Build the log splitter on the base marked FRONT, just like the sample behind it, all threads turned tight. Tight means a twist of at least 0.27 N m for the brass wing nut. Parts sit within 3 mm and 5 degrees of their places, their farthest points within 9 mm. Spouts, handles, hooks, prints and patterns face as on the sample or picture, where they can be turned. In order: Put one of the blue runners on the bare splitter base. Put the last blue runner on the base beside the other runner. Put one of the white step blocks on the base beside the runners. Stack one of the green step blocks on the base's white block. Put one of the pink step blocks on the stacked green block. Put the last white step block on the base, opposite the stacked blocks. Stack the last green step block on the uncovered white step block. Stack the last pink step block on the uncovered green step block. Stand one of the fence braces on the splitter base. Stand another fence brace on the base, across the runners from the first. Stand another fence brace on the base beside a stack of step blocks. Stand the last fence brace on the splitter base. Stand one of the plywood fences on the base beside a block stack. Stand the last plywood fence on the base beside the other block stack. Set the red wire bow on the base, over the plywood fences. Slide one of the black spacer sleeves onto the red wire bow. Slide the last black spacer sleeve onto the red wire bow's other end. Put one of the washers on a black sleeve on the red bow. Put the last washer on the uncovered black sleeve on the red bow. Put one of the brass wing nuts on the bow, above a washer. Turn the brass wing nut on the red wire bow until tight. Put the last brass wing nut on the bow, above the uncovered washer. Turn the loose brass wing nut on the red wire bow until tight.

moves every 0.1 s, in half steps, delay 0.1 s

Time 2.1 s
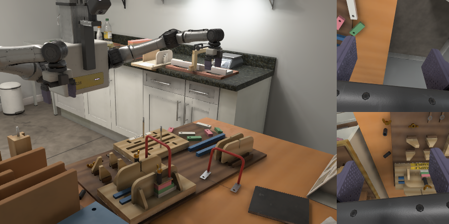C522 R400598525500600500566500576094e321565540 L569598674500600500565500576094e511565730

hold
R500496500 L500496500
R500488500e500488500 L500488500e500488500
R500478500e500476500 L500476500e500476500
R500466500e500464500 L500466500e500464500
R500458500e500460500 L500458500e500460500
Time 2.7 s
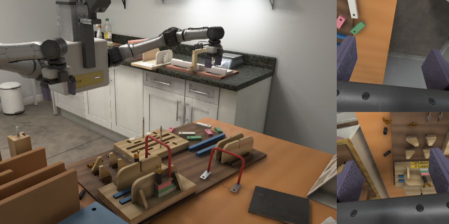C522 R400593525500600500566500576094e321560540 L569593675500600500565500576094e511561730

R500448500e503454500 L499448499e500454497
R500448500e501456501 L500450500e500454497
R500456500e500460500 L501458499e500460500
R500460500e500458500 L500460500e500460500
R500460500e500458500 L500460500e500458500
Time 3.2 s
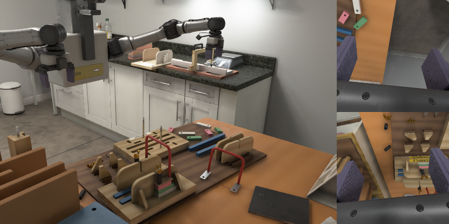C522 R400581525500600500566500576094e321549540 L569581674500600500565500576094e511549730

R500458500e500458500 L500458500e500458500
R500458500e500458500 L500458500e500458500
R500460500e500458500 L500460500e500458500
R500460500e500460500 L500460500e500460500
R500462500e500462500 L500460500e500462500
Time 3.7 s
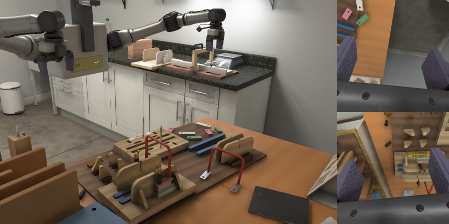C522 R400570525500600500565500576094e321537540 L569569674500600500565500576094e511538730

R500460500e500462500 L500460500e500462500
R500464500e500462500 L500464500e500462500
R500464500e500462500 L500464500e500462500
R500464500e500462500 L500464500e500462500
R500460500e500462500 L500460500e500462500
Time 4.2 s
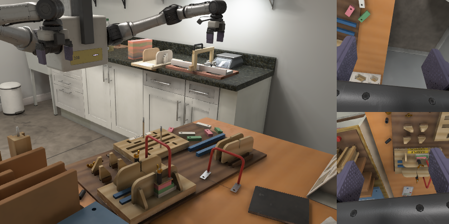C522 R400560525500600500566500576094e321527540 L569559675500600500565500576094e511528730

R500462500e500462500 L500462500e500462500
R500462500e500462500 L500462500e500462500
R500466500e500464500 L500466500e501464501
R500474500e499466499 L500476500e501466504
R500488500 L500488500
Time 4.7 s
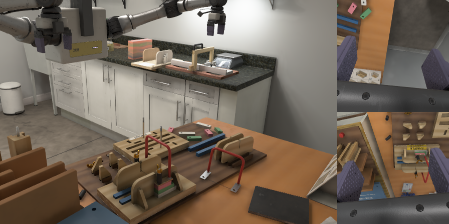C522 R400550525500600500566500576094e321517540 L569550674500600500565500576094e511518730

hold
hold
L500498500
hold
hold
B504500498
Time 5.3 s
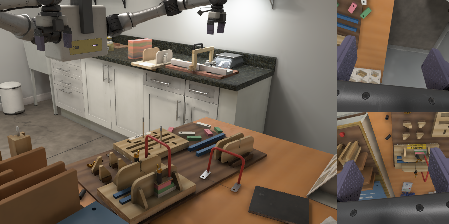C522 R400550525500600500566500576094e321517540 L569550674500600500565500576094e511517730

B514500492
B527500485
B540500478
B551501472
B558503468
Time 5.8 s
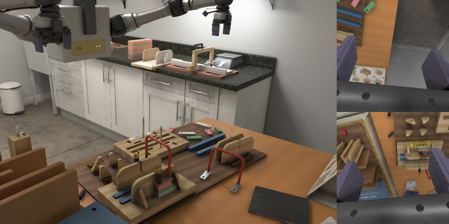C522 R402550515500600500569500572094e324517533 L578550656500600500569500572094e526517711

B562504465
B564505465
B561507466
B555508469
B546508473
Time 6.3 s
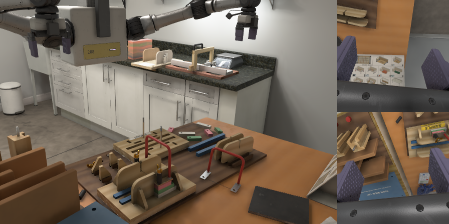C522 R408550493500600500578500563094e333517521 L601550610500600500578500563094e556517672

B536507479
B523505487
B510502495
hold
hold
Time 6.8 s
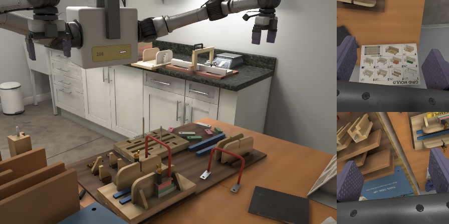C522 R410550484500600500581500558094e336517517 L609550591500600500581500559094e565517659

hold
hold
hold
E501501
E510515
E525539
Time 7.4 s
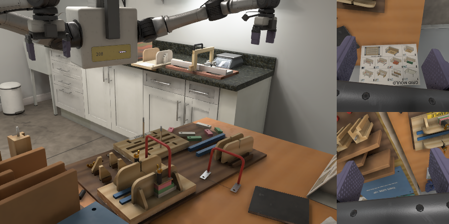C522 R410550485500600500581500559094e336517517 L609550592500600500581500559094e565517659

E538561
E540564
E529546
hold
hold
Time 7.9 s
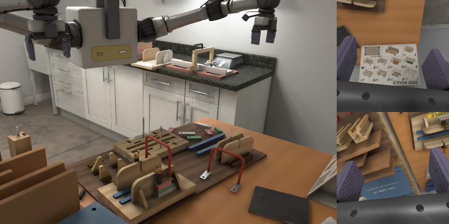C522 R410550484500600500581500559094e336517517 L609550592500600500581500559094e565517659

hold
hold
hold
hold
L487514496500508500460
L473532494499518499460
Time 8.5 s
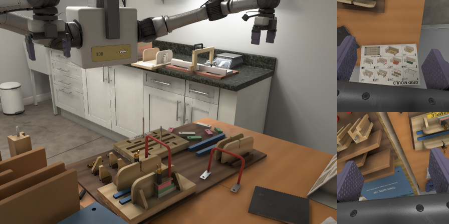C522 R410550484500600500581500559094e336517517 L608551591500600500582500557094e565518660

L454554490499530499460
L442570486496540499500
L433578484496544499500
L430582484497546500460e506526520
L431582483497546500460e505522513
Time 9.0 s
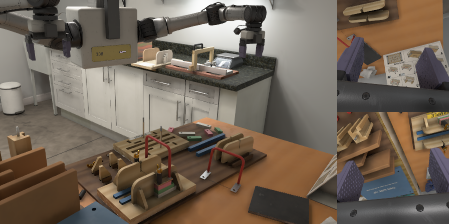C522 R410550485500600500581500559094e336517517 L592569588501600497597500525066e567525667

L431582483496546502468e504522507
L430582484496546502500
L429582483496546502500
L430580481494546500500
L430580481494546500500
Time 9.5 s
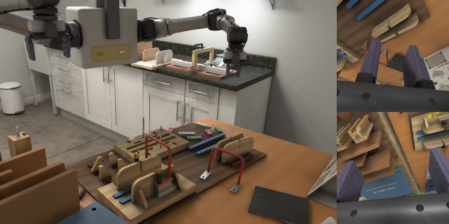C522 R410550484500600500581500559094e336517517 L574591583499600493598500482034e569532666

L430582484496546502500
L430582484497546503500e503524470
L432582485497546503500e502522463
L433584484496544502500
L439590487497540500500
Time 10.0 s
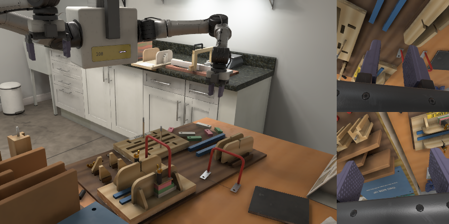C522 R410550484500600500581500559094e336517517 L555613579494599492582500443034e569539658

L446592488499534501500
L457598490497528503500
L467602491497522503500e494546459
L477604495499514501500
L487604496500508500500
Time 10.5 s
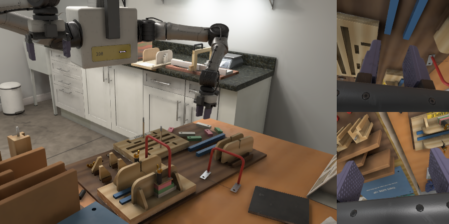C522 R410550484500600500581500559094e336516517 L544640576491599492566500425034e568552647

L494604500
L500598500e488550472
L503574500499500499500
L500548500
L500522500
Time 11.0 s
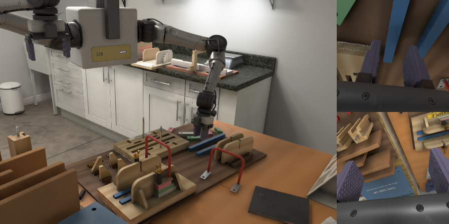C522 R410550484500600500581500559094e336517517 L544662576491599492565500424034e565564640

L500508500
hold
hold
L499512499
L499526499
L499532499
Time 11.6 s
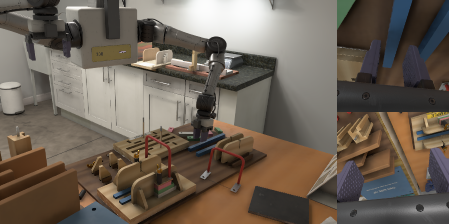C522 R410550484500600500581500559094e336517517 L543665576491599492565500424034e564567639

L500528500
L500516500
hold
hold
L500500500500500500466
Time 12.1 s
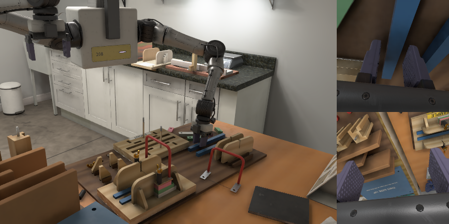C522 R410550484500600500581500559094e336517517 L543670576491599492565500424034e564569638

hold
hold
hold
hold
hold
hold
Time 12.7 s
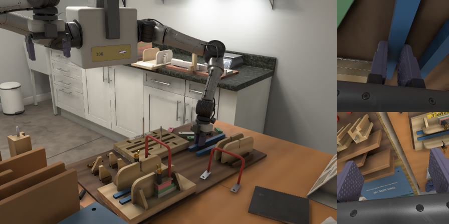C522 R410550484500600500581500559094e336517517 L543670576491599492565500424017e563569638

hold
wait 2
L500478500
L500452500
L501422499e515450516
L501400499e516438521
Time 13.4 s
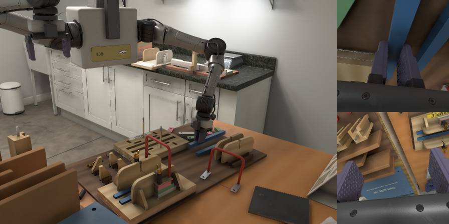C522 R410550484500600500581500559094e336517517 L543661576491599492565500424017e565564641

L499388499e515434525
L491386497e512440528
L473394491500500500500e506446511
L449406485499500499500e501454496
L423426477498500496500e496466472
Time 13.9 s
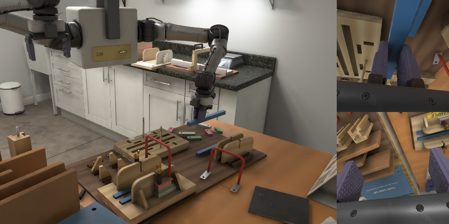C522 R410550484500600500581500559094e336517517 L538632574492599491565499424017e568548645

L406448472498500496500e488472448
L396470468496500496500
L393480468496500496500
L390488468496500496500
L391492467497500494500e460502405
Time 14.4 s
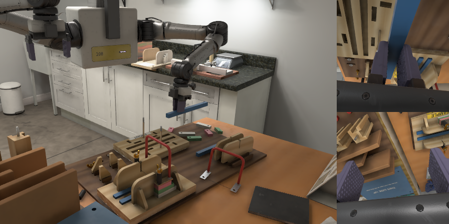C522 R410550484500600500581500559094e336517517 L510623566496599488565494424017e563545627

L391498467497500494500e450500401
L393506468496500496500
L406524475497500497500
L421538479497500497500
L443556482
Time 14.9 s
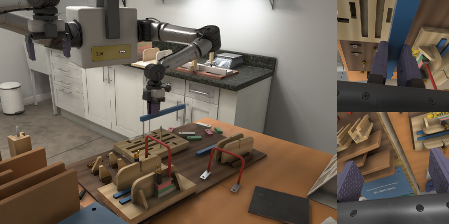C522 R410550484500600500581500559094e336517517 L484628558500599485565489425017e549550604

L463568490
L483574495500500497500
L494578497e480546487
L499578499
L500576500
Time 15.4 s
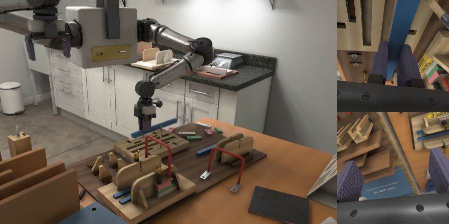C522 R410550484500600500581500559094e336517517 L479648557501599485565488425017e542564599

L501564501
L501548501
L500524500
hold
L500498500
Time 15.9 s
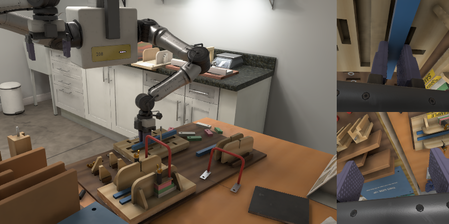C522 R410550484500600500581500559094e336517517 L479658557501599485565488425017e540572599

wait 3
L500502500
L500506500
L500510500501502501500
L499510499
L496510499
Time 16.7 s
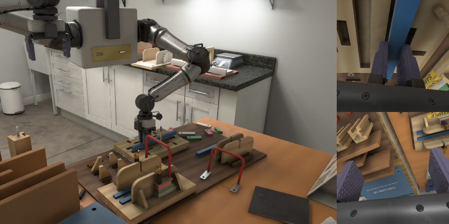C522 R410550484500600500581500559094e336517517 L479660557500599485564488424017e539573599

L492508500
L493508502501500501500
L500508500504500507500
L501510501509500511500
L503510500510500512500
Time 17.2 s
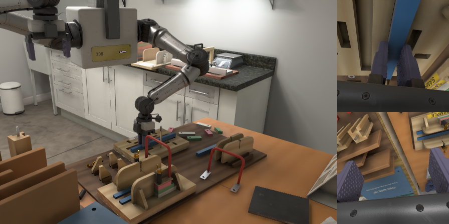C522 R410550484500600500581500559094e336517517 L478662557497599487565492424017e539575600

L503510500508500512500e504500504
L503512503503500508500
L500510503
L500508503
hold
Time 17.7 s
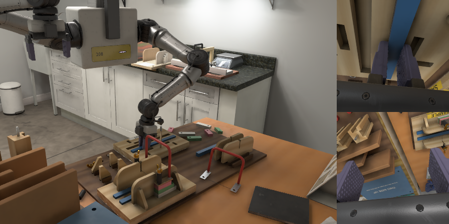C522 R410550484500600500581500559094e336517517 L478664556491599492565500424017e539575600

hold
L500502503
L500500500500500500510
L500500500500500500509
hold
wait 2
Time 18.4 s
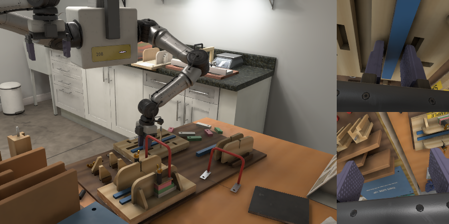C522 R410550484500600500581500559094e336517517 L478664556491599492565500424026e539575600

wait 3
L500480500
L500458500
L501430499
L501410499e520438499
L506398500e523428502
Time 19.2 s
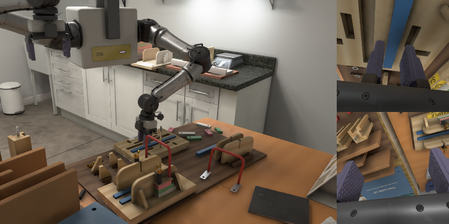C522 R410550484500600500581500559094e336517517 L478653556491599492565500424026e543566600

L513398501e524428509
L534410504
L560426506500500500508
L585456508
L599484511501502501500
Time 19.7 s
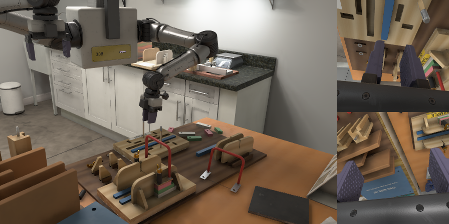C522 R410550484500600500581500559094e336517517 L488630557491599492565500424026e552551609

L605506511
L605516511e535494560
L604522509
L604522509
L605524511499502499500
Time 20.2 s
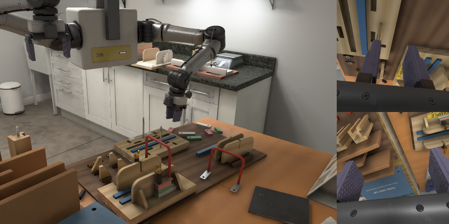C522 R410550485500600500581500559094e337517518 L515632560490599492564501423034e562550626

L602528511
L599534511e513510536
L595540509
L585556508
L572572507
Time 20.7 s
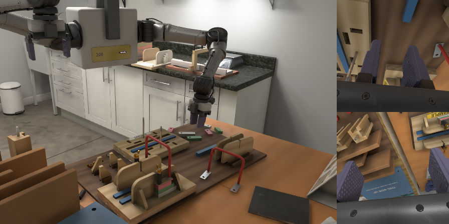C522 R410550484500600500581500559094e336517517 L542641563490599492563500423034e565556635

L553582505
L533584503
L513570501e485540478
L501548499
L500522497
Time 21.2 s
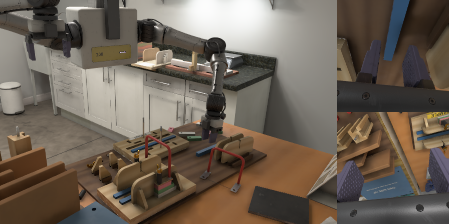C522 R410550485500600500581500559094e336516517 L552661564490599492564500423034e562567632

hold
L500500500
hold
L500502500
L499512499
L497524497
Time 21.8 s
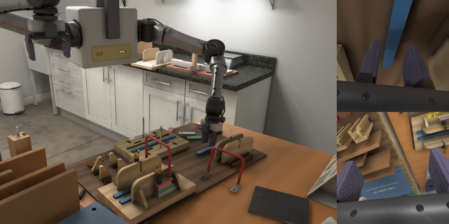C522 R410550484500600500581500559094e336517517 L552664564490599492564500423034e562568632

L497530497
L500528500
L500516500
hold
hold
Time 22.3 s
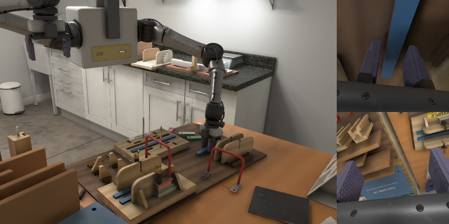C522 R410550484500600500581500559094e336517517 L552670563490599492564500423034e560572630

L500500500501500499466
hold
hold
hold
hold
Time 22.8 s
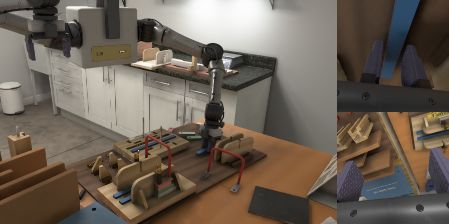C522 R410550484500600500581500559094e336517517 L552670563491599492564500423020e560572630

hold
hold
hold
L500480500
L500456500
L503426500
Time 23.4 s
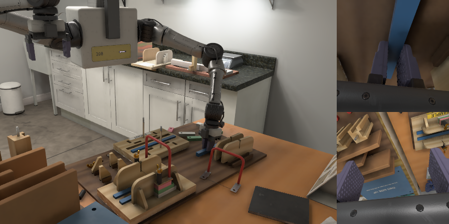C522 R410550484500600500581500559094e336517517 L551667563491599492564500423017e561569631

L501406499e520442519
L500394500e521432525
L494392500501500501500e516436521
L475396501e512440519
L453406500503500503500e506446505
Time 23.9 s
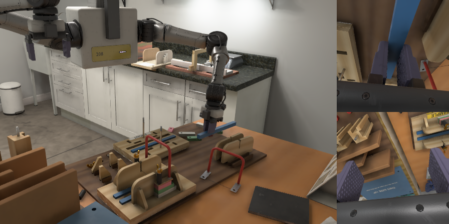C522 R410550485500600500581500559094e336517517 L551641563491599492564500423017e566553638

L429428500
L409450500504500501500
L395470501506500503500
L390486501506500503500
L390494501506500503500e480496446
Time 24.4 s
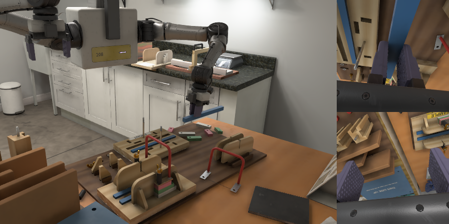C522 R410550484500600500581500559094e336517517 L529626564489599496564504423017e564546632

L390498501506500503500e478498444
L390498501504500504500e474502440
L390500501504498504500e469506436
L390502501e464506430
L391508502504500501500
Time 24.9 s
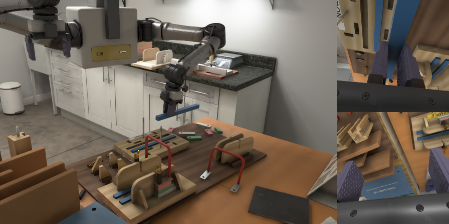C522 R410550484500600500581500559094e336517517 L499626564487599500565508424017e557547615

L400520502506500503500
L409534500
L428548501503500503500
L449558502
L472566501
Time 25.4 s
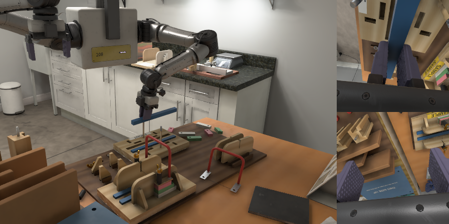C522 R410550484500600500581500559094e336517517 L475635564485599503565512425017e545557601

L485570502e480542487
L494574500
L499572499
L500560500
L500544500
